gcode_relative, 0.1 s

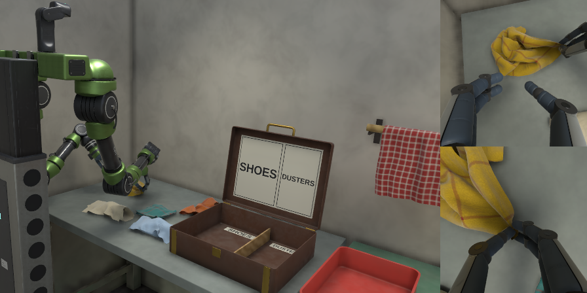R 557 47 832, 26 10 -96, 59 -81 8, 0, tips 0 -6 147, 12 6 148, -12 7 147. L 466 214 921, 53 -5 -85, -25 -96 -10, 36, tips 0 27 145, 12 -26 147, -12 -26 147. Base. Camera -783 -1378 1532, 80 56 -23, 58 -81 5

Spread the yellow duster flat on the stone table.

T1 G91 G1 X-2.4 Y-4.8 Z-0.1 A0.2 B0.5 C-2.5 S0.0
T2 G91 G1 X0.0 Y0.0 Z0.0 A0.0 B0.0 C0.0 S35.8
